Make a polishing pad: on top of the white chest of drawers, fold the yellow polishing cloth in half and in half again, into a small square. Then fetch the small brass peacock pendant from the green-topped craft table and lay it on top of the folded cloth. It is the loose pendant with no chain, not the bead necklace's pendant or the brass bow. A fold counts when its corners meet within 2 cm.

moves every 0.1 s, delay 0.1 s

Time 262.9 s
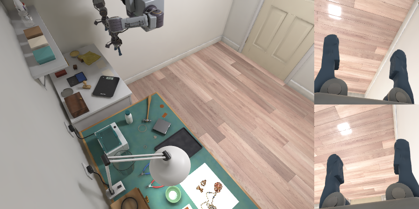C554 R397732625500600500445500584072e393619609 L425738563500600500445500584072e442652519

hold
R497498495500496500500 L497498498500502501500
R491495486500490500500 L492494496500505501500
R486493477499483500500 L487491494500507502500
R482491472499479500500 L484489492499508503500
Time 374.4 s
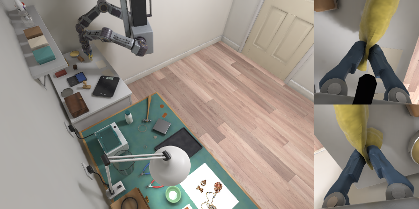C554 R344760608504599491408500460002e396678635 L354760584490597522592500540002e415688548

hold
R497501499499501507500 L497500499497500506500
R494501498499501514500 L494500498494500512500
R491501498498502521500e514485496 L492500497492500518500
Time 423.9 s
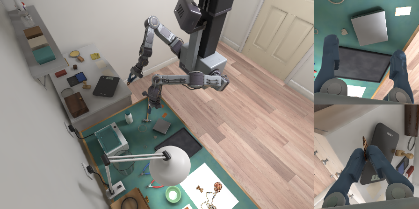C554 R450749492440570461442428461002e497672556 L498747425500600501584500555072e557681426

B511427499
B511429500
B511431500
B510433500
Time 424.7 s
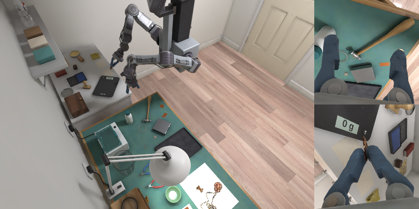C554 R412749536440570461442429462002e458672599 L459747468500600501584500554072e518681470

B508448500
B507451500
B507455500
B506459500
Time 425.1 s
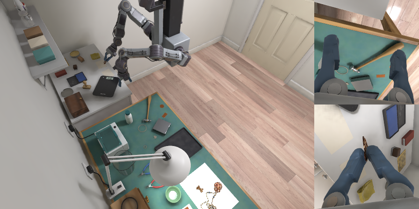C554 R397749552440570461441428462002e443672616 L445747484500600501584500554072e503681486

B506463499
B505467499
B504471500
B503476500
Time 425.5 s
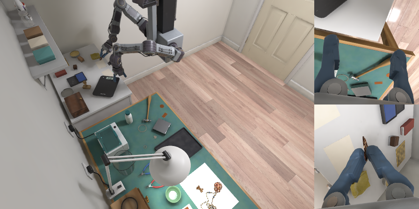C554 R387749563440570461441428462002e432672628 L434747496500600501584500554072e492681499

B503480500
B503484500
B502489500
B501494500
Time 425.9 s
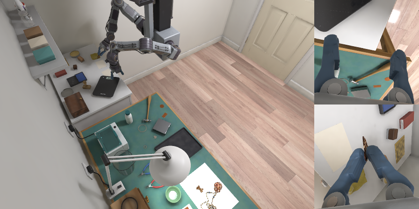C554 R381749569440570461441428462002e427672635 L429747502500600501584500554072e486681505

hold
hold
hold
hold
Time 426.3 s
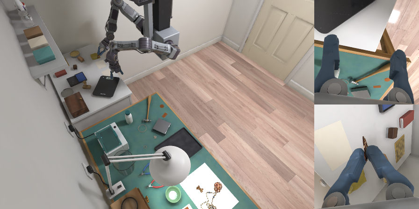C554 R381749570440570461441428462002e426672636 L429747502500600501584500554072e485681506

R495503508500501500500
R489507517500502500500
R481512529500503500500
R475516539500505500500
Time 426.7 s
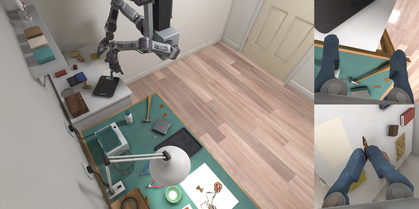C554 R379750573440570462441429462002e425673637 L429747502500600501584500554072e485681506

R471519546500506500500
R469520549500506500500
R468521551500506500500e499527538
R468521551500506501500
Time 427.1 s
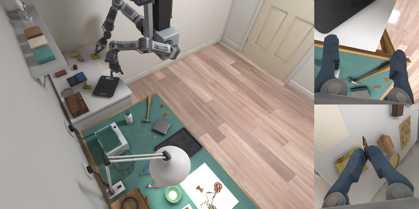C554 R370756586438570465439429466002e424679647 L428747502500600501584500554072e485681506

R471524547500505501500
R476527539500505501500
R484529526
R491530514
